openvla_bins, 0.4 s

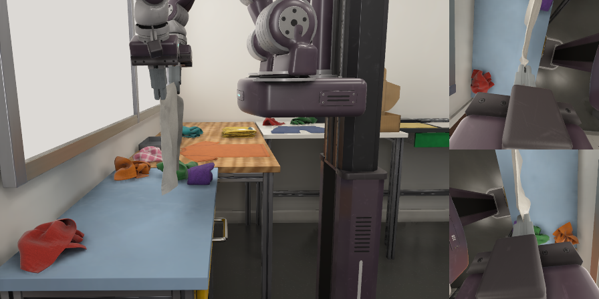R -140 -171 1065, 2 99 -16, -100 3 1, 2. L -143 -128 843, 1 82 57, 100 -1 0, 2. Base. Camera 1136, -1 -98 -19

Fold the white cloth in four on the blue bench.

128 128 128 128 128 128 8 128 128 128 128 128 128 8 128 128 128
